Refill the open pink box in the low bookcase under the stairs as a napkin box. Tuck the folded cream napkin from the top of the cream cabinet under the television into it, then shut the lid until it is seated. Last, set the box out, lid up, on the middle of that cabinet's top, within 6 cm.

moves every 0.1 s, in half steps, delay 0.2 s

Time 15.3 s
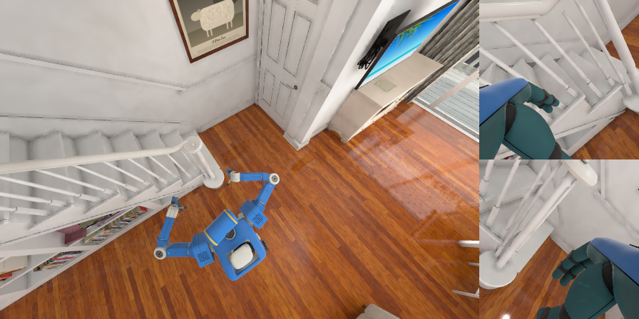C565 R461857376500600500447500585044t515517624i521576626m504577626e555834357 L352851312500600500553500415096t515512623i521394624m504394625e337844225

B500506500
B501510500
B501514500
B501518500
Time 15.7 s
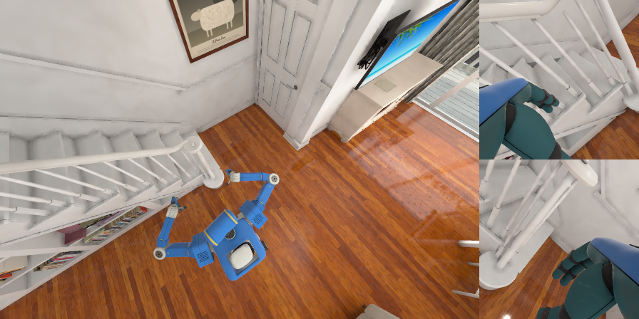C565 R460857375500600500447500585044t515517624i521576626m504577626e553834356 L351850311500600500553500415096t515512623i521394624m504394625e335844224

B502523500
B502526500
B502530500
B502533501
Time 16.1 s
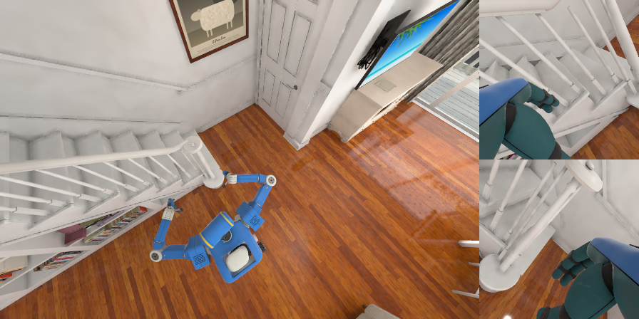C565 R450857370500600500447500585044t515517624i521576626m504577626e545834351 L342851306500600500553500415096t515512623i521394624m504394625e327844219

B503538501
B503541500
B504545500
B504548501
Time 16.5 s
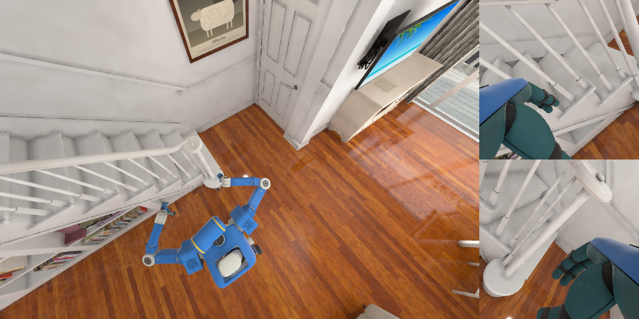C565 R438857363500600500447500585044t515517624i521576626m504577626e531834344 L329850299500600500553500415096t515512623i521394624m504394625e314844212

B504551501
B504555501
B504557500
B504561500
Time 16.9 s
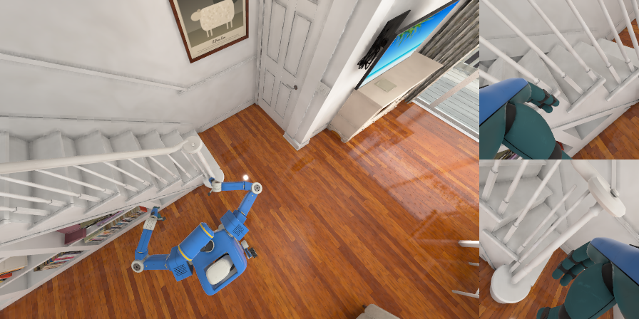C565 R416857352500600500446500584044t515517624i521576626m504577626e512834335 L308851288500600500554500416096t515512623i521394624m504394625e295844202

B505562501
B505565501
B505568501
B505569501
